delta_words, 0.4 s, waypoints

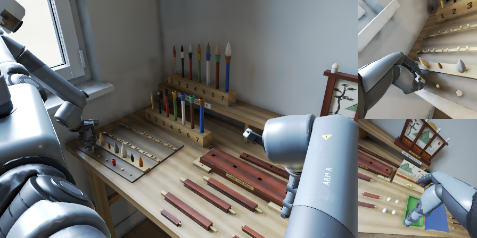R 239 449 439, 0 100 0, 87 0 50, 96, tips 17 -13 122, 29 106 123, 6 107 125, -18 107 121. L -391 666 996, 3 100 -1, 8 -1 -100, 20, tips 16 -29 124, 25 -65 125, 6 -65 125, -13 -40 67. Base. Camera 711, -2 49 87, 100 5 0

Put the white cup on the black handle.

R near 1t500500500 L down 7 near 1 tipaway 0 close 15t500494500i499507500m500510500r500500500 B500500500
